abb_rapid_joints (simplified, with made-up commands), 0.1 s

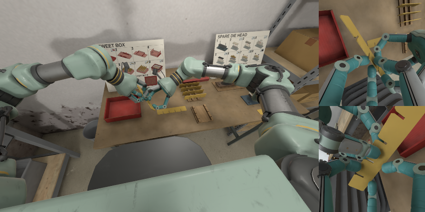R joints 80 43 -89 104 153 -60 125, 417 -17 1002, -29 82 -49, 18 -45 -87, 40, tips 0 -30 133, 23 15 132, -23 14 132. L joints 89 34 -82 121 107 -81 -139, 448 9 1021, 17 -47 -87, 30 -81 50, 10, tips 0 13 146, 12 -7 147, -11 -6 147. Torso joints 371. Base. Head -10 53. Camera 99 -13 1397, 59 -10 -80, -17 -99 0
T_ROB_R: MoveAbsJ [79.8,42.5,-89.4,104.3,152.7,-60.0,124.8], v10, fine, tool0;
T_ROB_R: g_MoveTo 40.4;
T_ROB_R: Set_thumb [0.0,-29.8,132.9];
T_ROB_R: Set_index [23.3,14.9,132.3];
T_ROB_R: Set_middle [-23.0,14.4,132.1];
T_ROB_L: MoveAbsJ [88.8,33.8,-81.8,120.9,106.8,-80.6,-138.6], v10, fine, tool0;
T_ROB_L: g_MoveTo 10.2;
T_ROB_L: Set_thumb [0.0,12.9,146.5];
T_ROB_L: Set_index [11.6,-7.0,146.8];
T_ROB_L: Set_middle [-11.1,-6.4,146.9];
Set_torso [371.0];
Set_base [0.0,0.0,0.0];
Set_head [-9.8,53.2];

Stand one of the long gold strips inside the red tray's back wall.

T_ROB_R: g_MoveTo 38.7;
T_ROB_R: Set_thumb [0.0,-27.8,131.9];
T_ROB_R: Set_index [23.3,12.8,132.1];
T_ROB_R: Set_middle [-23.9,13.4,132.0];
T_ROB_L: g_MoveTo 0.3;
T_ROB_L: Set_thumb [0.0,7.9,146.5];
T_ROB_L: Set_index [6.6,-4.0,146.8];
T_ROB_L: Set_middle [-6.1,-3.4,146.9];
